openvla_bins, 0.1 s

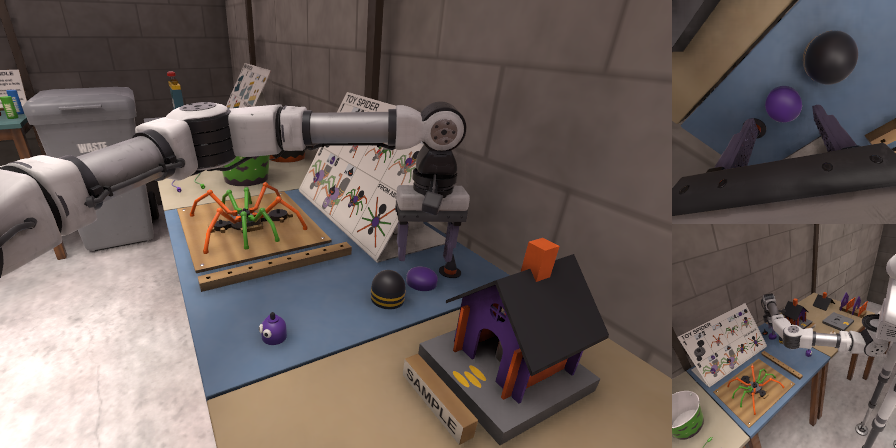R 158 52 686, 0 89 45, -100 -1 1, 70. Base. Camera 414, 1 -89 -45

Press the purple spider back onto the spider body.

128 136 133 128 128 128 163 128 128 128
